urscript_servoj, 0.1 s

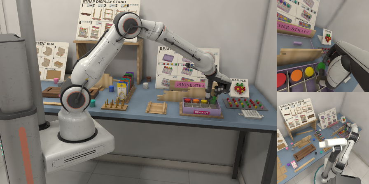R joints 17 32 87 35 29 -61, 798 -127 60, 12 6 -99, 99 7 13, 13, tips 24 41 155, 25 89 156, 9 62 96, -14 59 85, -30 57 77. Torso joints 401. Base. Camera -269 -928 543, 54 77 -34, 82 -57 1
servoj([0.2924, 0.5654, 1.5174, 0.6188, 0.5020, -1.0605])
rq_move(231)
set_thumb([0.024, 0.041, 0.155])
set_index([0.025, 0.089, 0.156])
set_middle([0.009, 0.062, 0.096])
set_ring([-0.014, 0.059, 0.085])
set_little([-0.030, 0.057, 0.077])
set_torso([0.401])
set_base([0.000, 0.000, 0.0000])

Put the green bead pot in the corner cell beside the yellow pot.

servoj([0.2930, 0.5788, 1.5318, 0.6714, 0.4772, -1.1036])
rq_move(255)
set_thumb([0.024, 0.044, 0.154])
set_index([0.025, 0.086, 0.155])
set_middle([0.009, 0.062, 0.095])
set_ring([-0.014, 0.060, 0.084])
set_little([-0.030, 0.058, 0.076])
